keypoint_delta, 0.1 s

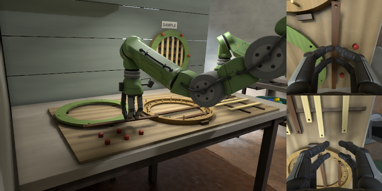R 380 260 1028, 0 100 0, 52 0 -85, 22, tips 18 -19 147, 18 19 146, -18 19 146, -18 -19 146. L -38 292 793, -1 100 0, 42 0 -91, 3, tips 18 9 145, 18 -10 145, -18 -9 145, -18 12 145. Base. Camera 350, 1 25 97, 100 -3 0

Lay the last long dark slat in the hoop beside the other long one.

R501500500501500496497500504i500499500m500500500r500500500 L524479525499500505503500496t500489495i500517492m500518491r500481491 B500500500
